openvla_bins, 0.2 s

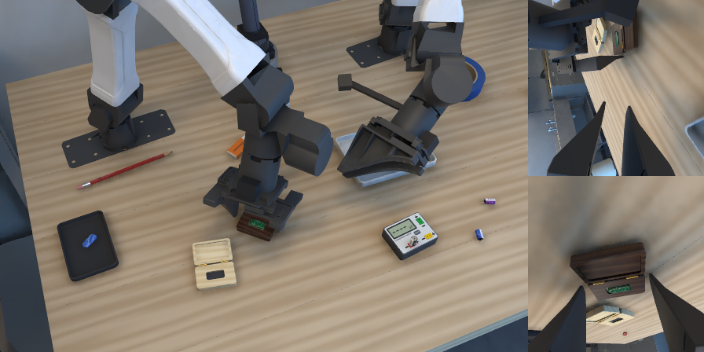R -10 68 932, -16 86 49, 93 30 -23, 75. L 131 -12 908, -59 81 0, 40 30 86, 25. Camera 794, 0 -61 -79

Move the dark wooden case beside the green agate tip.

128 128 128 128 128 128 254 128 128 128 128 128 128 85
